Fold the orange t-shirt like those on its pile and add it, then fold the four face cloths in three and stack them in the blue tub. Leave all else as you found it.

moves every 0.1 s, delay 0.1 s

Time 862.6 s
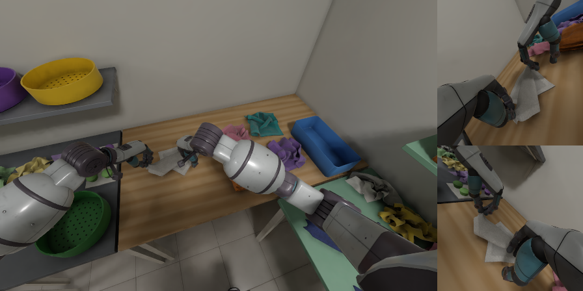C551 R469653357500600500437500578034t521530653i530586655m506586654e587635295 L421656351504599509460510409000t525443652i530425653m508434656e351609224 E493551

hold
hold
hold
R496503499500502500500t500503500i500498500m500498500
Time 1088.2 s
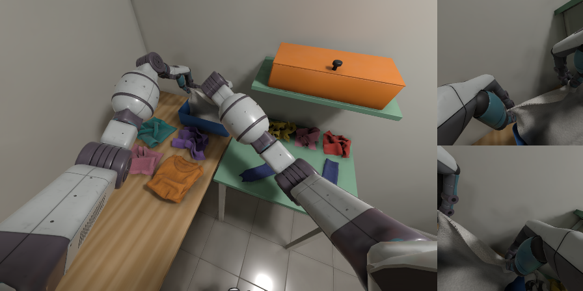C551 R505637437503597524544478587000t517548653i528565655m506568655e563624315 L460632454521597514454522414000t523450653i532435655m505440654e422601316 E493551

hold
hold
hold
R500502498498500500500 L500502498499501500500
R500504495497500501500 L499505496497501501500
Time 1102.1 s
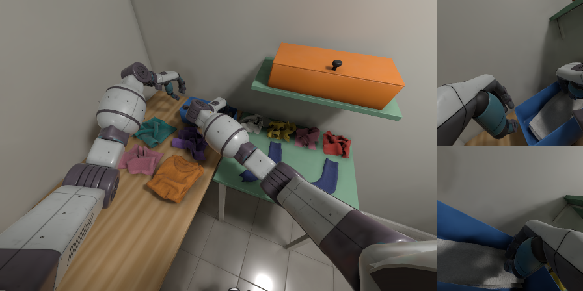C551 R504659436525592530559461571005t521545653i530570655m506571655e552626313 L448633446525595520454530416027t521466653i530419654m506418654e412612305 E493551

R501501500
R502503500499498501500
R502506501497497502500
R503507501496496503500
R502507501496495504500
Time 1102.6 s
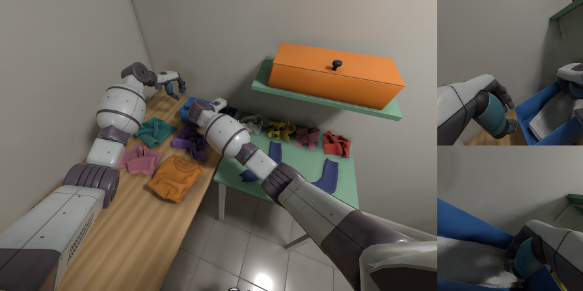C551 R504661436523593528558464573005t521545653i530570655m506571655e553626313 L448633446525595520454530416027t521466653i530419654m506418654e412612305 E493551

R503508500495494504500
R503507501494494505500
R503506501493494505500
R502504500492495506500
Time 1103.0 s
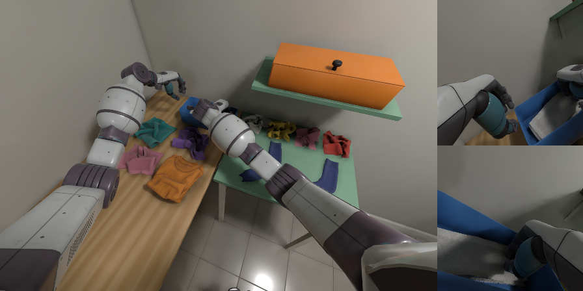C551 R505664436515596522553474580005t522545653i530570655m506571655e557627312 L448633446525595520454530416027t521466653i530419654m506418654e412612305 E493551

R500503496491497506500
R499502492491499506500
R497502490490500506500
R497500490490500506500
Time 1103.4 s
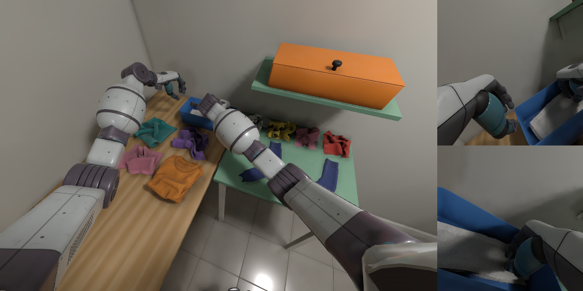C551 R505665433506599510552488585004t522546653i530571655m506571655e557627312 L448633446525595520454530416027t521466653i530419654m506418654e412612305 E493551

R498496493494500504500
R500490497498500502500t499498501
R502480499501500501500e507497503
R503470500504500500500e510495504
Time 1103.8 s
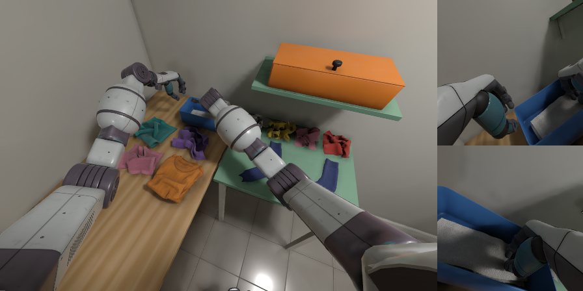C551 R504662430501600503552497585005t521545654i530571655m506571655e558626313 L448633446525595520454530416027t521466653i530419654m506418654e412612305 E493551

R503468498506499498500t500501500
R504470496508498497500
R503474495508497497500
R504475494507498498500
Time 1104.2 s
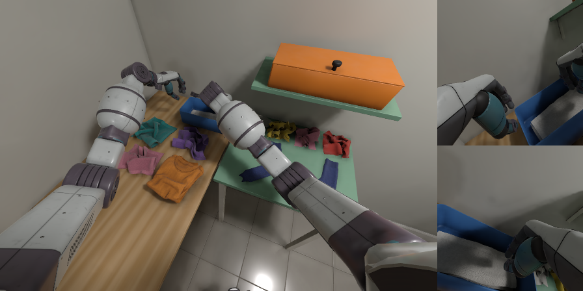C551 R506649430503599513550487586005t521545654i530571655m506571655e563626312 L448633446525595520454530416027t521466653i530419654m506418654e412612305 E493551

R504477494506498498500
R504479495505498498500
R504481495505499498500
R504483496504499498500e510498501
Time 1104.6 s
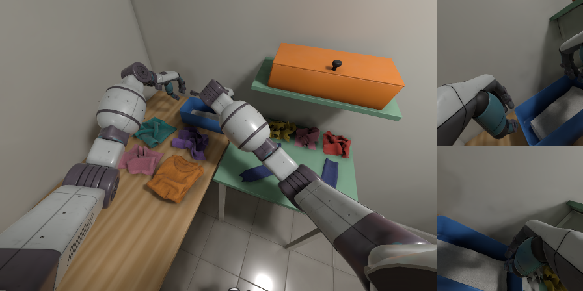C551 R507639428506597522547478585005t521545654i530571655m506571655e568627311 L448633446525595520454530416027t521466653i530419654m506418654e412612305 E493551

R502490497
hold
hold
hold
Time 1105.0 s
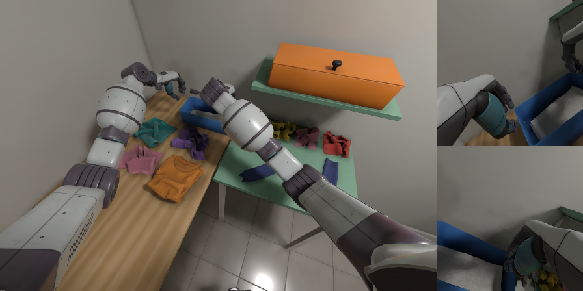C551 R508636426507597524546475585005t521545654i530571655m506571655e569626311 L448633446525595520454530416027t521466653i530419654m506418654e412612305 E493551

B502498505
B507495519
B514490537
R499502502500500500500 B520487552
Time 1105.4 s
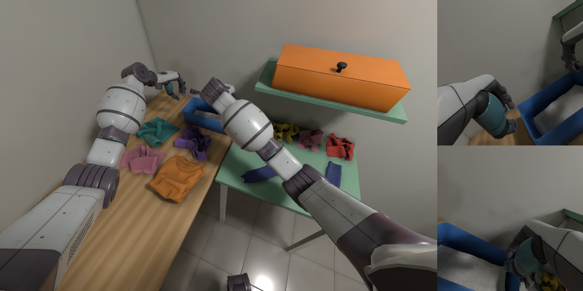C551 R508635427507597525546475585005t521545654i530571655m506571655e569626313 L448632446524595521454530416027t522466653i530419654m506418654e412612306 E493551

B523485558
B522486555
B517488544
B510493526
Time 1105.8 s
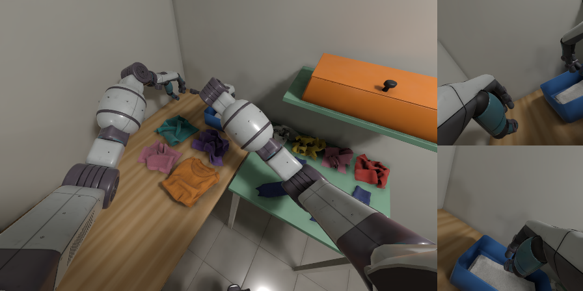C551 R508636426507597524546476585005t521545654i530571655m506571655e569626310 L448634445525595520454530416027t521466653i530419654m506418654e412612304 E493551

hold
hold
hold
hold
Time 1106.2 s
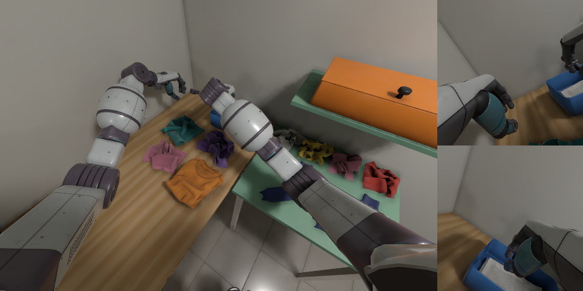C551 R508635427507597525546475585005t521545654i530571655m506571655e569626312 L448633446525595520454530416027t521466653i530419654m506418654e412612306 E493551

hold
hold
hold
hold
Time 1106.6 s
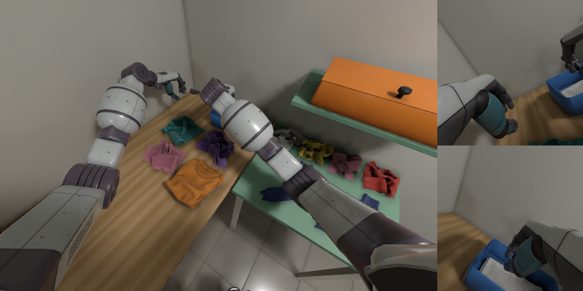C551 R508636426507597524546475585005t521545654i530571655m506571655e569626311 L448633446525595520454530416027t521466653i530419654m506418654e412612305 E493551

R484501497498500502500 L498495499t500502500i500498500m500498500
R468503495497499503500t500496500i500504500m500504500 L495490499500499501500t500505500i500494500m500495500
R458503493496499504500t500492500i500508500m500507500 L493486499501499501500
R457503492495499504500t500490500i500510500m500510500e470498505 L492486498501499501500
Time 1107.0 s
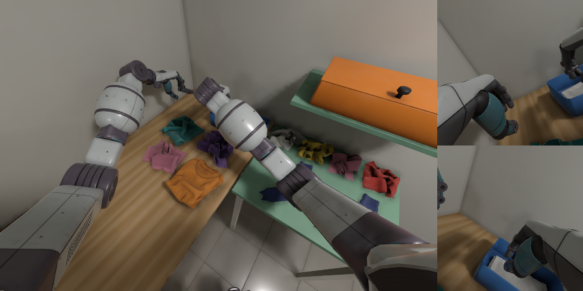C551 R497637425503598521546480586012t521542654i530574655m506574655e561627312 L447630445523595521455530416036t521470653i530414654m506414654e410611305 E493551

R455504490494499505500t500489500i500511500m500511500e468497505 L492484498501498501500
R453505489494499506500t500489500i500511500m500511500e466497503 L493481498501498501500
R451506486493500506500t500488500i500511500m500511500e463497501 L492478498501498502500
R451506483492501506500i500509500m500508500e462497500 L490476498
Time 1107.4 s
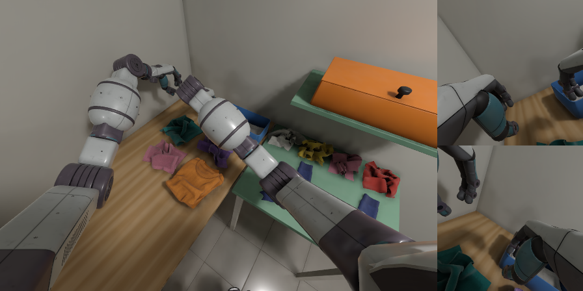C551 R477639419495599512547492588039t521529654i530588655m506588655e547625314 L443622444521595523457530415038t521471653i530413654m506413654e407610305 E493551

R450507480492502505500i500505500e461495500 L489473498500499502500
R451508478491504503500e468487507 L489471498
R459508479491507501500e478481514 L491471498501500501500
R470509481491509500500e484479516 L492475498501500501500
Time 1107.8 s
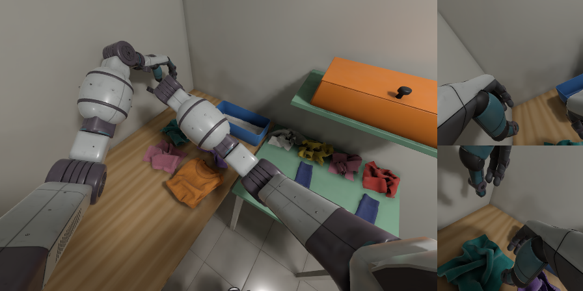C551 R457642410490600500552505585048t521524654i530593655m506593655e534620316 L439610444519595524457530415038t521471653i530413654m506413654e404606306 E493551

R480511483492511499500e485482512 L494481498
R486509486494514497500e483483510 L495483499
R494509492496516496500e484483510 L497490499
R500510498497517495500e486483510
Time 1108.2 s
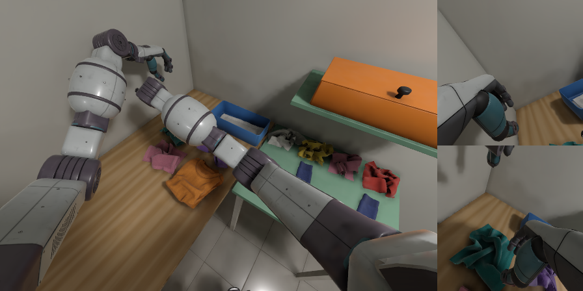C551 R451647404493599493568510572048t521524654i530593655m506593655e527613321 L436603443518595524457530415038t521471653i530413654m506413654e402603307 E493551

R508508505499518494500e491480513
R515508508501518494500e496478514
R518509510502518495500e499481512 L500500500
R518507511502517497500e498483510
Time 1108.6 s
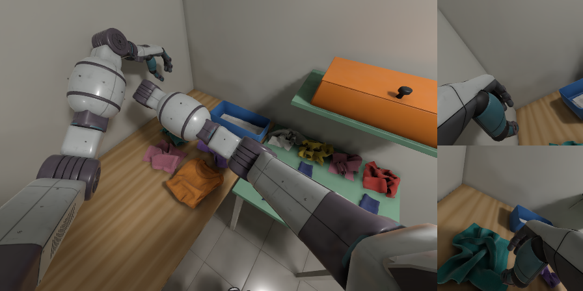C551 R456650407499600495585504552048t521524654i530593655m506593655e524605326 L436603443518595524457530415038t521471653i530413654m506413654e402603307 E493551

R517509512502516498500e498486509
R517509514502515499500e499486509
R516508515502513500500e500486509
R516507514502511500500e500486508
